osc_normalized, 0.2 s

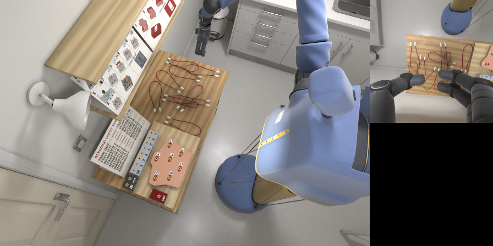R 638 -423 1279, 0 0 -100, 0 100 0, 26, tips 0 -25 158, 15 23 160, -15 23 160. Base. Camera 415 505 2438, 13 -35 -93, -94 -34 0

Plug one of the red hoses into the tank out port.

[0.000, 0.002, 0.001, 0.000, 0.000, 0.000, 0.66, 0.000, 0.000, 0.000, 0.000, 0.000, 0.000, 0.000, 0.000, 0.000, 0.073, 0.204, -0.020]
